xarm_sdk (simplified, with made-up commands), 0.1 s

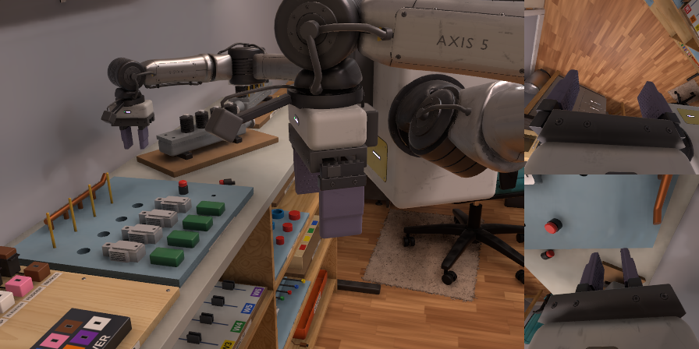R 536 -443 1041, 0 0 -100, 96 -29 0, 30. L 283 440 1239, 0 0 -100, 0 -100 0, 94. Base. Camera 417 943 1476, -13 -92 -37, -99 16 -5
right.set_servo_cartesian([536.2, -443.2, 1041.1, -179.9, -0.1, 73.3])
right.set_gripper_position(267)
left.set_servo_cartesian([283.4, 439.8, 1238.7, -180.0, 0.0, 0.0])
left.set_gripper_position(850)
base.move(0.0, 0.0, 0.0)

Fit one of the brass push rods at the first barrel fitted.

right.set_servo_cartesian([568.6, -404.3, 1036.1, -179.9, -0.1, 75.3])
left.set_servo_cartesian([283.4, 439.9, 1238.7, -180.0, 0.0, 0.0])
base.move(-0.1, -0.1, 0.0)
